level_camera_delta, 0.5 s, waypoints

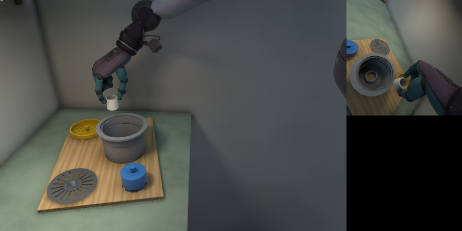R -172 297 627, -7 99 12, -85 0 -53, 15, tips 15 26 124, 15 68 125, 6 44 65, -9 41 58, -21 41 52. Base. Camera 1262, 0 49 87, 100 0 0

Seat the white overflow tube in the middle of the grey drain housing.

R535555436500500500486t501508498i501491498m500501498r499501499l500501499
